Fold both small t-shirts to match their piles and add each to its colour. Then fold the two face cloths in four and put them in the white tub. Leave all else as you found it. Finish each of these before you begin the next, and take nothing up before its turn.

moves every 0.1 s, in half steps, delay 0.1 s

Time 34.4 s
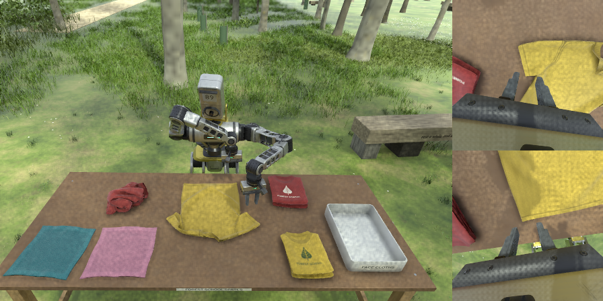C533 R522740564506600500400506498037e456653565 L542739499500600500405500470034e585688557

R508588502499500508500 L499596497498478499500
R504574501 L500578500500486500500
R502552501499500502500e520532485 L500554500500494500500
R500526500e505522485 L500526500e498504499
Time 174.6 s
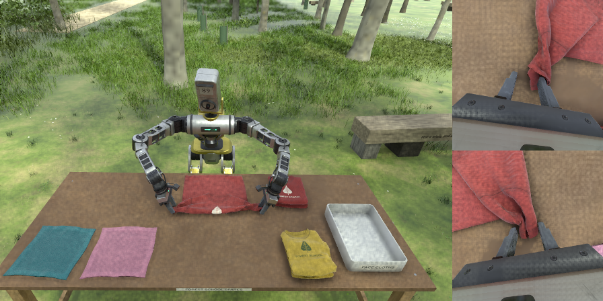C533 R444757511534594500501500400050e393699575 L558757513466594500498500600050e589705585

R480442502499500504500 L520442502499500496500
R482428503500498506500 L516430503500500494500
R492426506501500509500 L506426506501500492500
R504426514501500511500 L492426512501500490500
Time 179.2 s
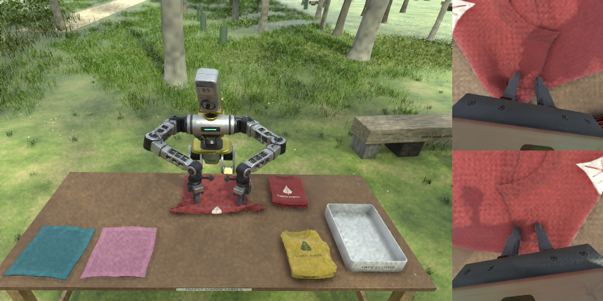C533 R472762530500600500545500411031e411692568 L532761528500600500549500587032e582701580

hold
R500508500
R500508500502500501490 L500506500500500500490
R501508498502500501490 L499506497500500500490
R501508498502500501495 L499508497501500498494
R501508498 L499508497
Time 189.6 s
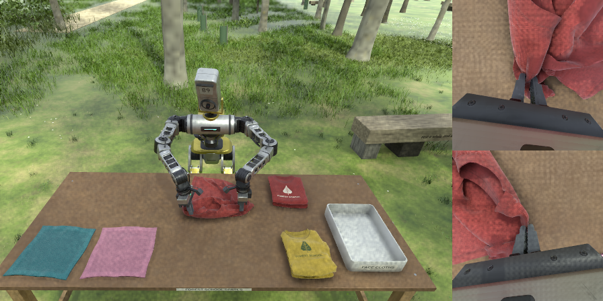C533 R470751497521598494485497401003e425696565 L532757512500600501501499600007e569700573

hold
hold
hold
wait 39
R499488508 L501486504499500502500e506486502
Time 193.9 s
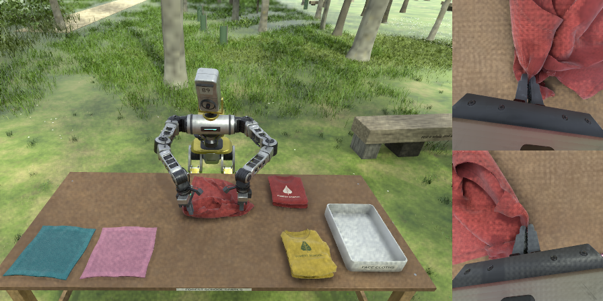C533 R470751497521598494485497401003e425696565 L531757512500600501501499600004e569700573

R499476516502498501500 L501470509499498504500
R498460527502494501500 L501452515499496508500
R498452533502492501500 L500444519499496508500
R496446537502492501500 L501436521499498508500
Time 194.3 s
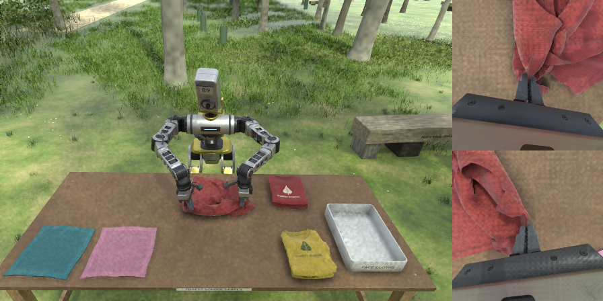C533 R469744502521598495488498401003e420691566 L532748515496600500499500600004e574696576

R496446537502492501500 L501436523499498508500
R496446537 L501438521499498510500
R494446536500496500500 L501440523499498508500
R496446537500494500500 L499438523499500508500
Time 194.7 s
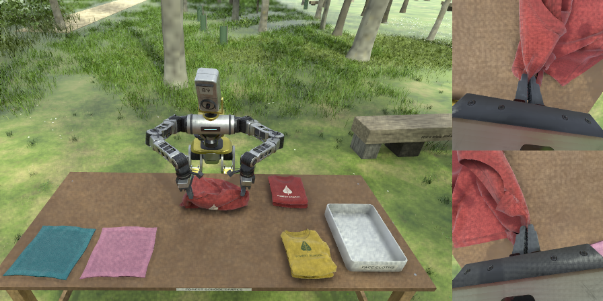C533 R469731511521598496493498400003e413685569 L532733521489599499498501600004e579691579

R496446537e478464516 L498440525499500508500
R496444537500496500500 L501440523499500508500
R494444536498496499500 L500440525498500506500
R494446536499496497500 L498440525498500506500
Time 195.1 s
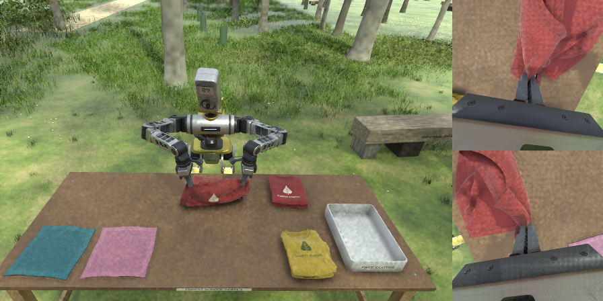C533 R468719519521598496496497400003e408678572 L532720526484599498498502600004e582686582

R494446536499496497500 L498442525498500508500
R496446537498496499500 L500442525496500507500
R496446537496496499500 L499442527496500505500
R496446537497498497500 L498442527496500505500
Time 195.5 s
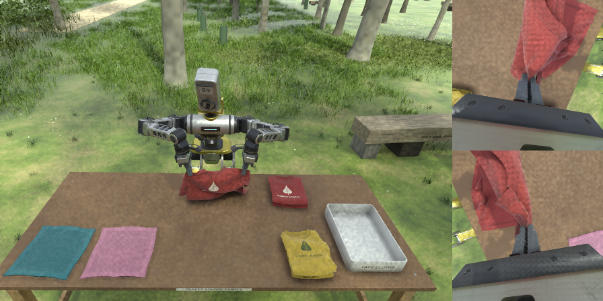C533 R467707527523597495499495400003e403673576 L532708531479598495498505600004e585682586

R494446536497498497500 L498444527496500505500
R494446536497498497500 L500444525496498507500
R494446536497498497500 L499444527496500505500e506474519
R494446536497498497500 L498444527496500505500
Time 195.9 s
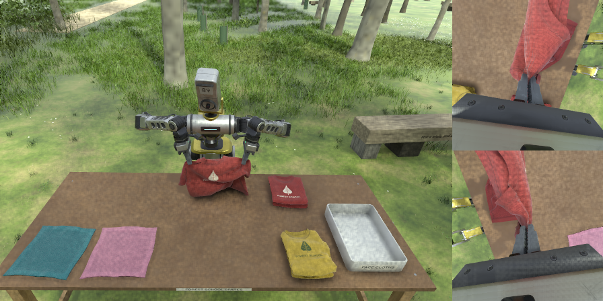C533 R466697533525597493500493400003e399668580 L532697536475597492497508600004e587678589

R495446534495500496500e486474523 L498446527496500505500
R497458528 L499458521496500505500
R498472520499500497500 L499472515
R499488508 L500488506
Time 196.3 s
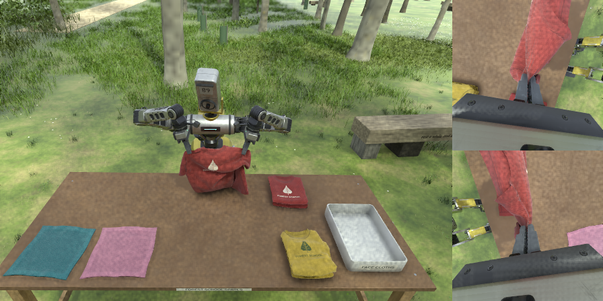C533 R465688539527596490500490400003e397664584 L531688541472596490497510599004e588674591

R499494502 L499496502498500499500
hold
hold
hold
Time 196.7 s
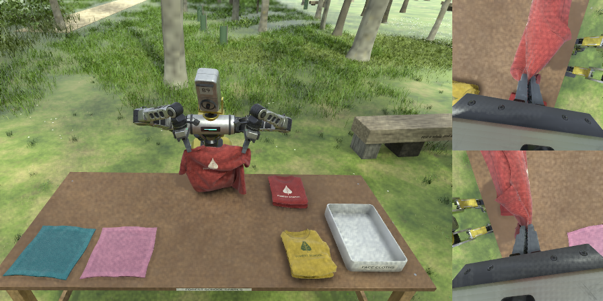C533 R465687540528596491500490400003e397664584 L531688541473596489497511599004e588674592

hold
hold
hold
hold
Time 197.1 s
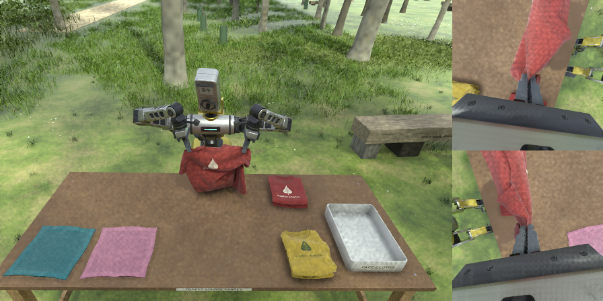C533 R465687540528596491500490400003e397664584 L531688541473596489497511599004e588674592

hold
hold
R500500500497500501500
hold
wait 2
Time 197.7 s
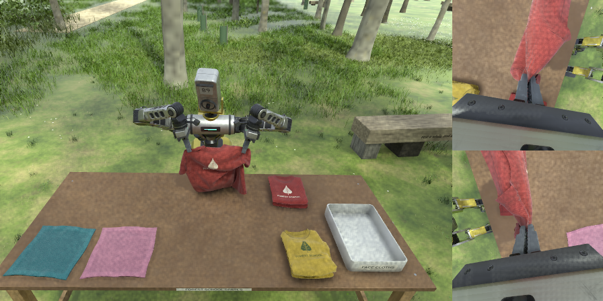C533 R465687540527596490500489401003e397664584 L531688541473596489497511599004e588674592

hold
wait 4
R499516491 L499514491
R500532481 L499530483501498498500
R501550471 L501550473501498496500
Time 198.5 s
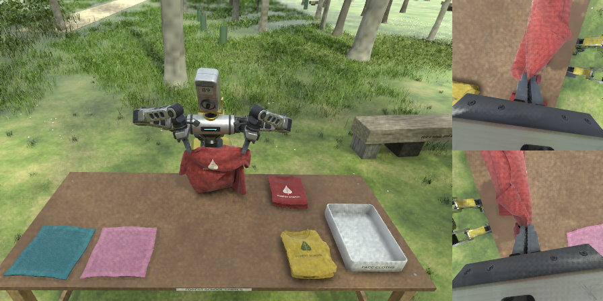C533 R465691538527596490500489401003e397666584 L531691539473596489497511599004e588675591

R501560465501500503500 L500560466501500496500
R500566462 L501566465501500496500
R500566460499502502500 L502564463499500496500
R500564460 L501562465499498496500
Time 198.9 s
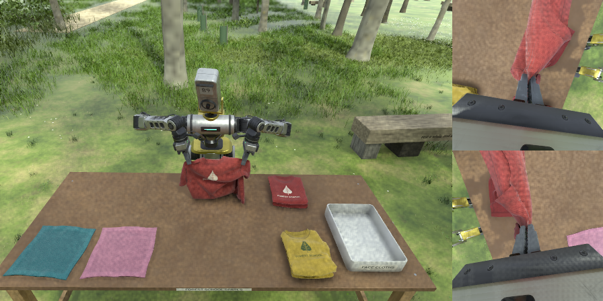C533 R465704530526596490500490401003e398672580 L531704532476597489497510599004e587681588

R502564461499502502500 L499560464499498496500
R502564461499502502500e513518485 L500558462
R500564460499504502500e513520485 L502558463499500497500
R500562460 L502556463499500497500
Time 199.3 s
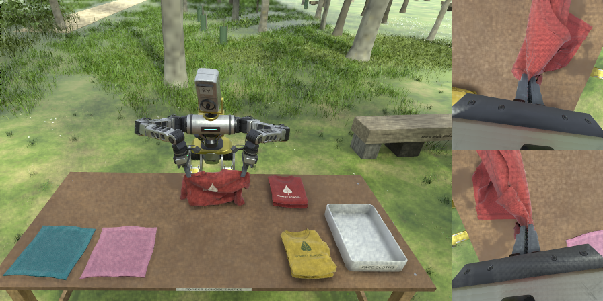C533 R466718522524596490498490401003e400677576 L531717524479597489496510599004e585686584

R501562458500504500500 L502556463501500498500
R502562456500506500500 L502554463501500496500
R502562456501508498500 L502552463
R501562458501510498500 L499550464499500497500
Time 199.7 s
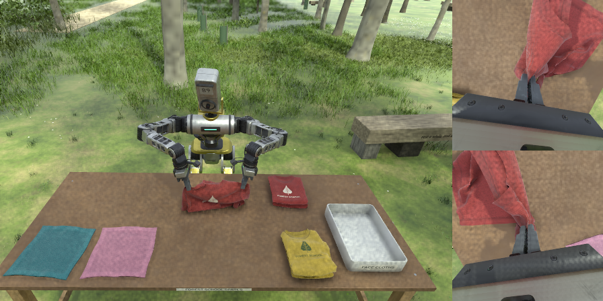C533 R466731513524596490494491401003e404684572 L531728516481598490497510599004e581690581

R502562456503510499500 L502550463499500497500
R502562456503510499500 L502548463
R502562456502510501500 L502550463
R501562458500508500500 L502550463499500497500
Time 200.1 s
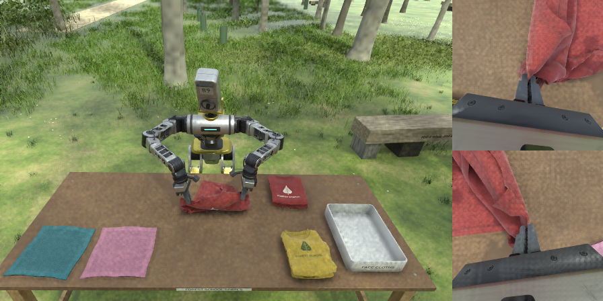C533 R466746502524597490486493401003e411691568 L531740507482598489497510599004e576695577

R501560458500506500516 L502548461
R499554464498504499500 L501544465
R501540473498502499511 L501536471
R499502485497508501500 L499522483
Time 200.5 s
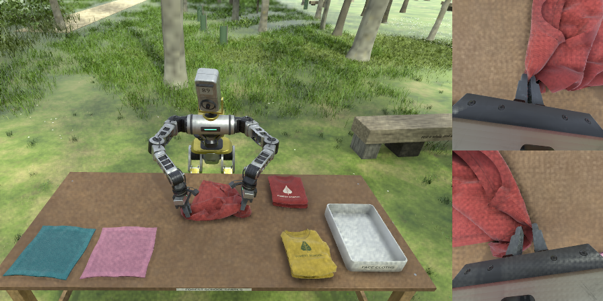C533 R466756496524596489484493402026e419699566 L532749501483598489497510599004e569699573

R498466493497516501500 L499510491
R494440500499524502500
R494436504504528501500
R500444506507532498500
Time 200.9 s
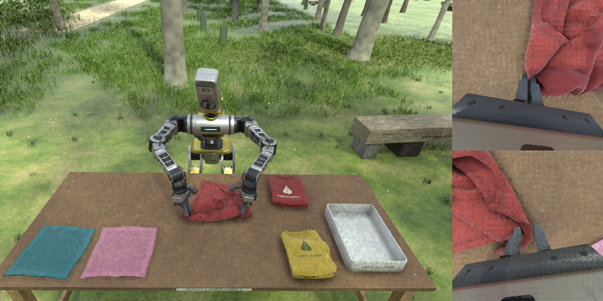C533 R465746495521597486469493405026e418693566 L532750500483598489497511599004e568700573

R507456511508534494497
R511466516510534495500
R515468520510534495500
R522472524510534495500
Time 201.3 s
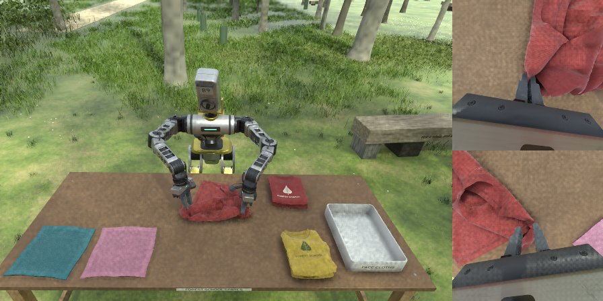C533 R467738499521597487446500416023e418688567 L532750500483598489497511599004e568700573

R524474529510534495497
R529478533513534494500
R533482534513534494497e503478505
R537484535515532492500
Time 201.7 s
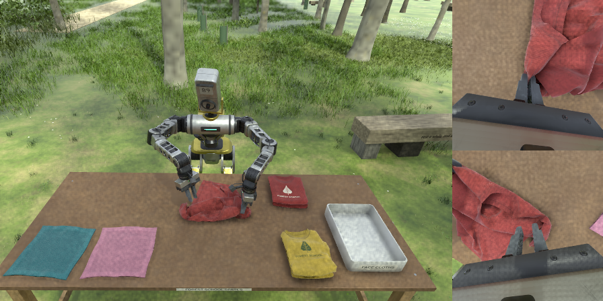C533 R474733506523597490425511435017e417684568 L532750500483598489497511599004e568700573

R540486538515532492500
R543490542515532492500
R545492542515530492494
R547494543518530491500
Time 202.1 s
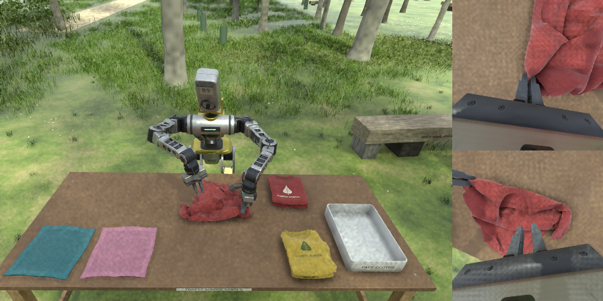C533 R482730513526596495414521452011e418681569 L532750500483598489497511599004e568700573

R547496543518530491500
R539498536515524494500
R528498524509516497500
R515500511505508497500
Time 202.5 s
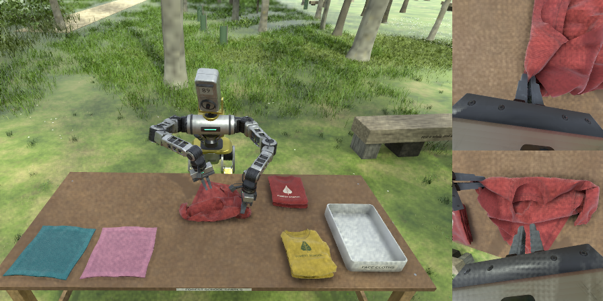C533 R491730521530595500409529471011e420680569 L532750500483598489497511599004e568700573

R505500504503502499503
hold
R500500500500500500496
hold
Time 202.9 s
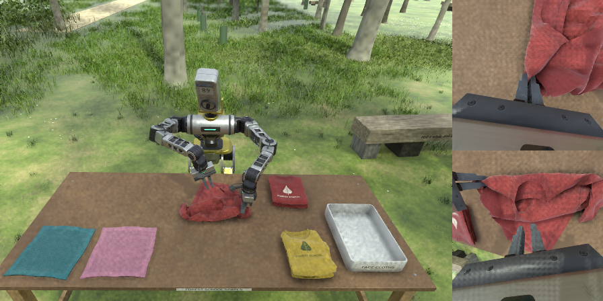C533 R492730521531595500409529472010e420681569 L532750500483598489497511599004e568700573

hold
hold
R514506509
R531510521502504501497
R548520533503506503500
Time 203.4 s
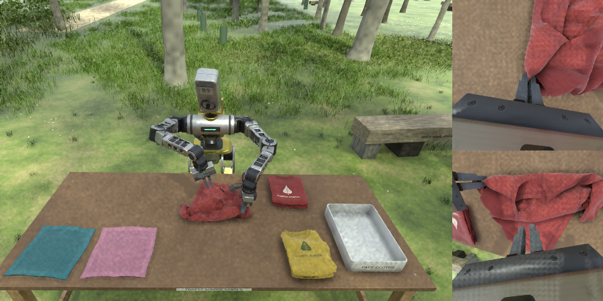C533 R493730523531595500409529472004e422681568 L532750500483598489497511599004e568700573

R559526538503508503495
R563536540503508503500
R560544536501506503500
R555552533501504503500
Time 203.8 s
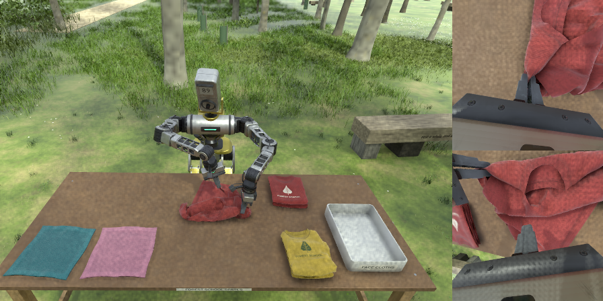C533 R506737530528596501406528478000e430682568 L532750500483598489497511599004e568700573

R548558526
R540566519500502500500
R533570515
R522560511
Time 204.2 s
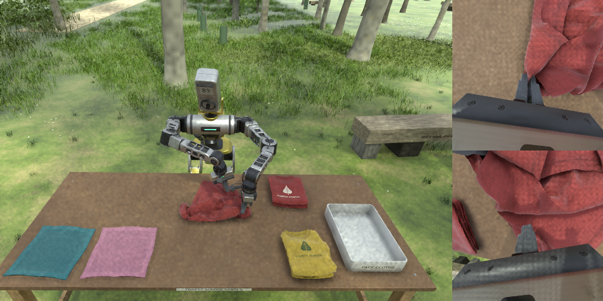C533 R515750535527596500406527480000e437688567 L532750500483598489497511599004e568700573

R513542506
R504520501
hold
hold
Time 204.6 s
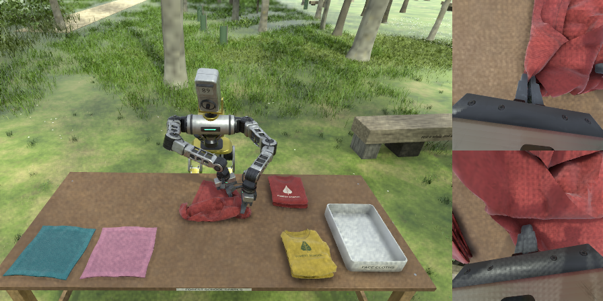C533 R518757537527596500406527480000e438690566 L532750500483598489497511599004e568700573

R500500500
hold
R502508501
R504516501
R504520499
R504518499
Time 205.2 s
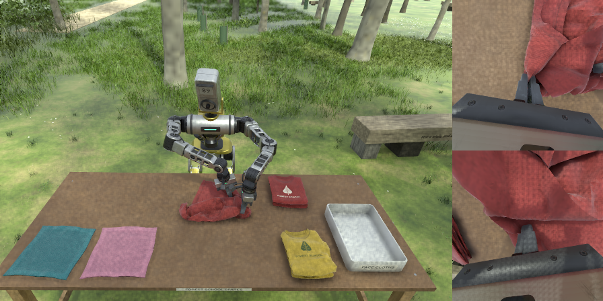C533 R518760537528596500406527480000e439692566 L532750500483598489497511599004e568700573

R504514499
R504512501
R504512501
hold
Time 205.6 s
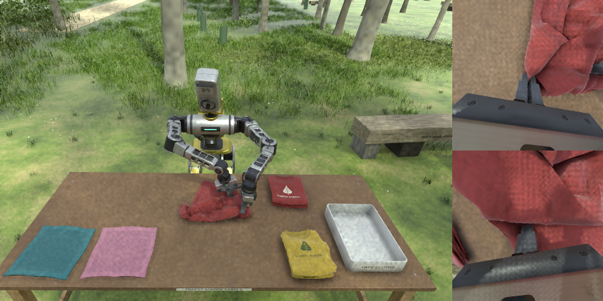C533 R519761536528596500406527480000e440693566 L532750500483598489497511599004e568700573

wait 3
R501510503
hold
hold
L503498499
L503494497
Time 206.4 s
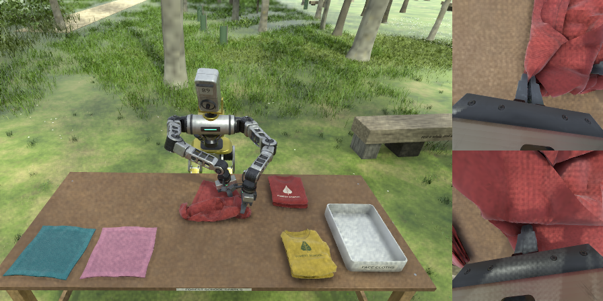C533 R519761536527596500406527480000e440693566 L532749500483598489497511599004e568700573

L503490497
L503488497
L505488497499498502500
L505490497
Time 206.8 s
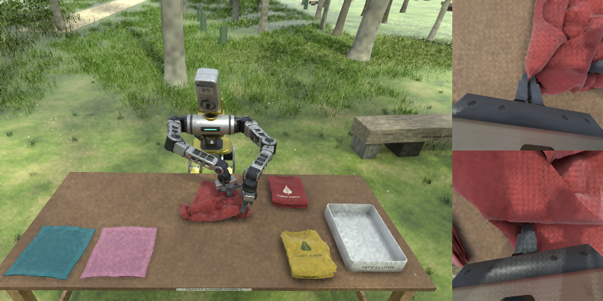C533 R519761536528596500406527480000e440693566 L532747500482598489497511599004e568699573

L505490497497500501500
L503490497
L503490497
L503490497
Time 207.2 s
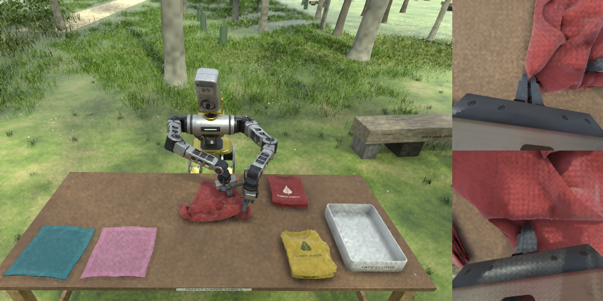C533 R519761536528596500406527480000e440693566 L533745499482598488496512599004e568698573

L503490497
L503490497497500501500
L503490497
L505488497
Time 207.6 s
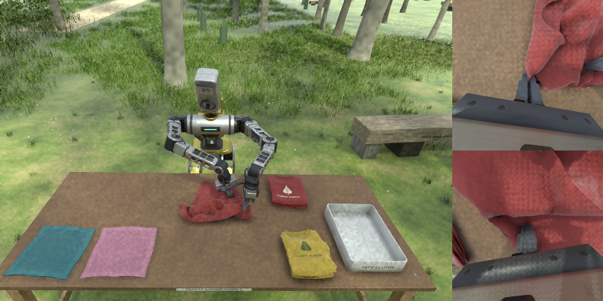C533 R519761536528596500406527480000e440693566 L534743499481597486496513599004e569697573

L505488497
L503490497
L503490497
L503490497497500501500
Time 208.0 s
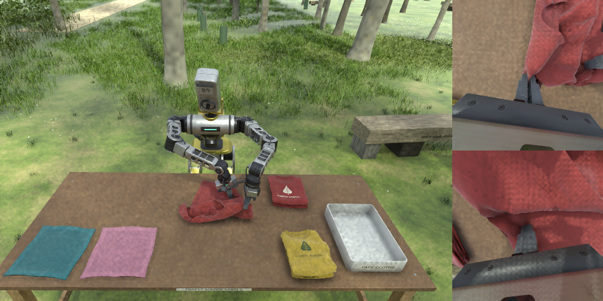C533 R519761536528596500406527480000e440693566 L535740498481597486496513599004e568696573

L503490499
L504490499
L503490497
L505490497
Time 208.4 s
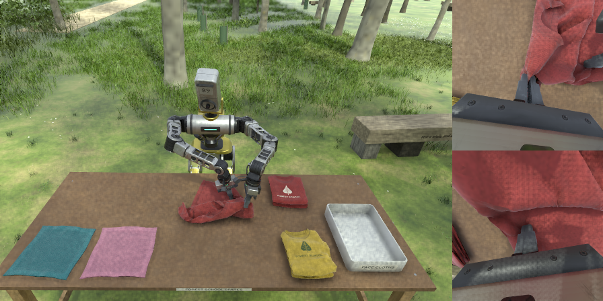C533 R519761536528596500406527480000e440693566 L535738498481597485496514599004e569695573

L503490497
L503488497497500501500
L503488499
L504490499
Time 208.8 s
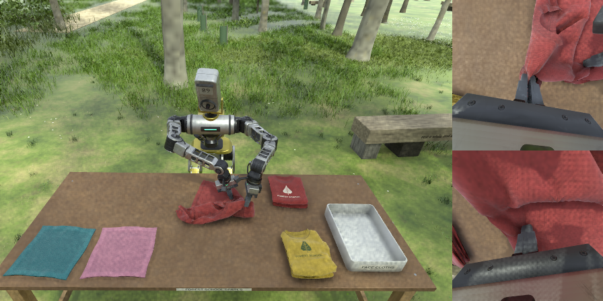C533 R519761536528596500406527480000e440693566 L536735497480597484496515599004e569694574

L503490497
L503490497
L503490499497498501500
L503490499
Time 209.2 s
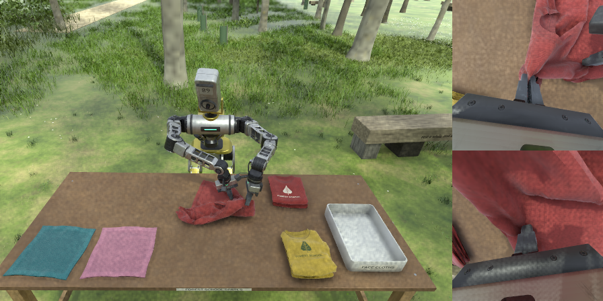C533 R519761536528596500406527480000e440693566 L536733497480597483495516599004e569693574

L503488497
L503488497
L503490499
L503490499
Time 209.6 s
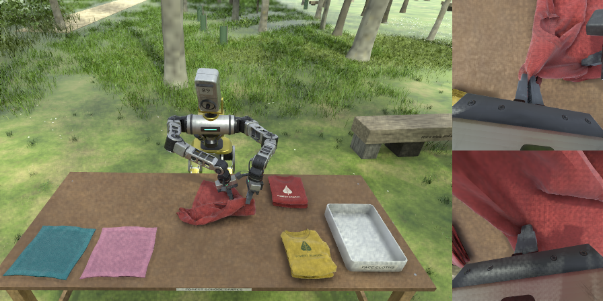C533 R519761536528596500406527480000e440693566 L537731497480596483495516599004e569692574

L503488497497500501500
L503488497
L503490499
L503490499
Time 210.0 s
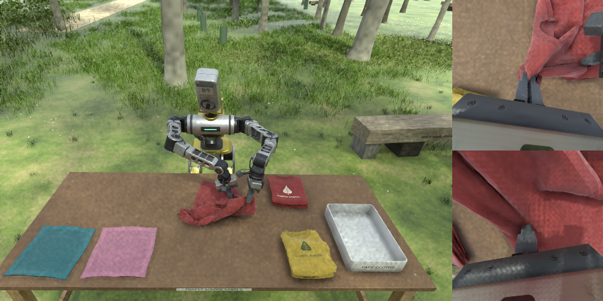C533 R519761536528596500406527480000e440693566 L537728497479596482495517598004e569691574

L503490499
L503488499
L501488498497500501500
L501490496
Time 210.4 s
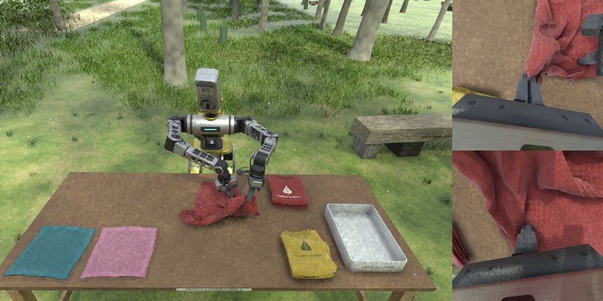C533 R519761536528596500406527480000e440693566 L538725497479596481495518598004e568689574

L503490497
L503490499
L503490499
L503490499498500499500
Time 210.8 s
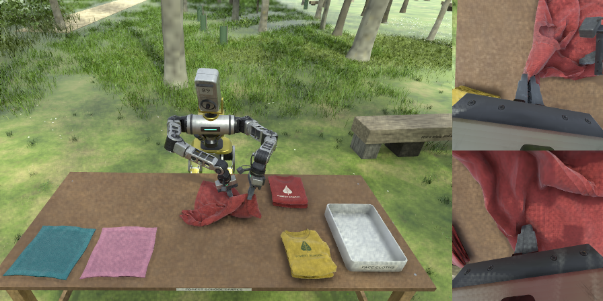C533 R519761536528596500406527480000e440693566 L538723496479596481495519598004e568688574

L501488498
L503488499
L503490499499500502500
L503490499
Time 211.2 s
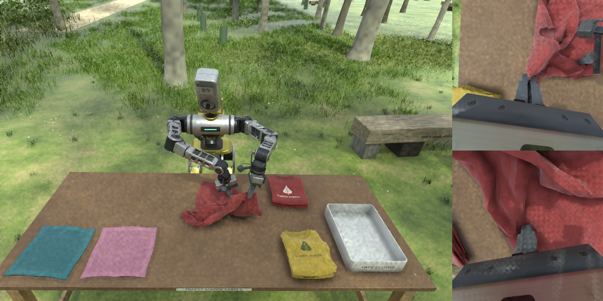C533 R519761536528596500406527480000e440693566 L538721496479596480495520598004e568687574

L503490497
L501488498
L503490499498500499500
L503490499497500501500
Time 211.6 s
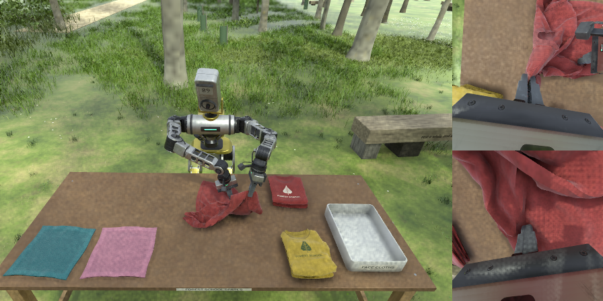C533 R519761536528596500406527480000e440693566 L539718496478595479495520598004e567686574

L503490497
L503488499
L501488498
L503488499
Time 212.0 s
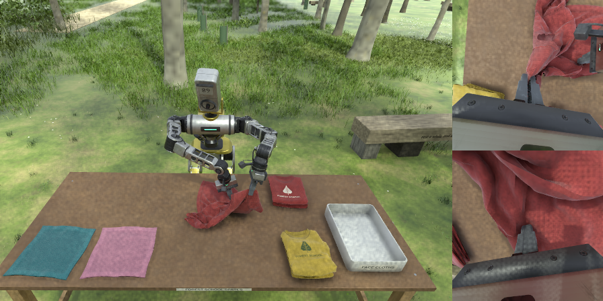C533 R519761536528596500406527480000e440693566 L539716496478595479495521598004e567685575

L501490498498500499500
L501490498
L503490499
L503490499499500502500
